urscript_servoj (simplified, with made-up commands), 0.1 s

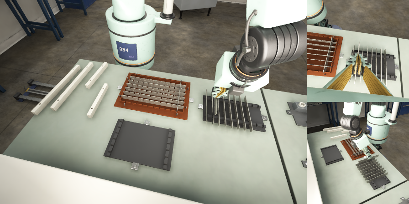R joints -42 44 109 24 48 23, 438 500 101, -42 3 -91, 2 100 2, 1. Torso joints 198. Camera 909 310 581, -60 -10 -79, -20 98 3
servoj([-0.7300, 0.7621, 1.9020, 0.4136, 0.8338, 0.4067])
rq_move(254)
set_torso([0.198])

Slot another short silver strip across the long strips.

servoj([-0.6790, 0.7349, 1.9846, 0.3796, 0.8046, 0.3684])
rq_move(255)
